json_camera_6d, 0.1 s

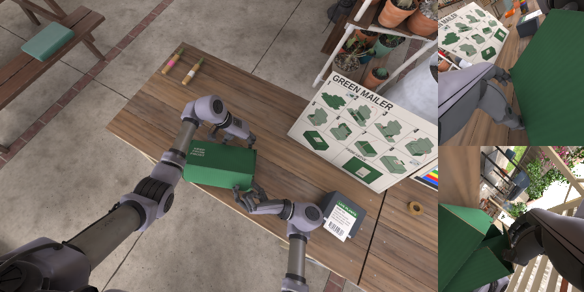R 81 131 677, -57 -78 27, -82 53 -19, 31, tips 16 26 124, 23 77 125, 5 67 125, -11 40 66, -27 37 59. L 72 -6 798, -2 48 87, -100 -7 1, 88, tips 14 5 124, 25 -98 125, 5 -99 126, -11 -40 66, -27 -38 59. Base. Camera 811, 0 -36 -93
{"right": {"position": [0.081, 0.131, 0.677], "rotation": [-0.005, 0.327, 0.945, -0.824, 0.534, -0.190], "gripper": 0.031, "thumb": [0.016, 0.026, 0.124], "index": [0.023, 0.077, 0.125], "middle": [0.005, 0.067, 0.125], "ring": [-0.011, 0.040, 0.066], "little": [-0.027, 0.037, 0.059]}, "left": {"position": [0.072, -0.006, 0.798], "rotation": [-0.065, 0.872, -0.484, -0.998, -0.067, 0.014], "gripper": 0.088, "thumb": [0.014, 0.005, 0.124], "index": [0.025, -0.098, 0.125], "middle": [0.005, -0.099, 0.126], "ring": [-0.011, -0.040, 0.066], "little": [-0.027, -0.038, 0.059]}, "base": [0.000, 0.000, 0.000]}

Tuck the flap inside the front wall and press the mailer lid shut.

{"right": {"position": [0.081, 0.131, 0.678], "rotation": [-0.002, 0.328, 0.945, -0.837, 0.516, -0.182], "gripper": 0.011, "thumb": [0.016, 0.038, 0.121], "index": [0.022, 0.067, 0.124], "middle": [0.005, 0.062, 0.123], "ring": [-0.011, 0.040, 0.063], "little": [-0.027, 0.038, 0.056]}, "left": {"position": [0.071, -0.006, 0.798], "rotation": [-0.064, 0.871, -0.486, -0.998, -0.066, 0.013], "gripper": 0.089, "thumb": [0.018, 0.006, 0.124], "index": [0.025, -0.098, 0.126], "middle": [0.005, -0.098, 0.126], "ring": [-0.011, -0.040, 0.066], "little": [-0.027, -0.038, 0.059]}, "base": [0.000, 0.000, 0.000]}
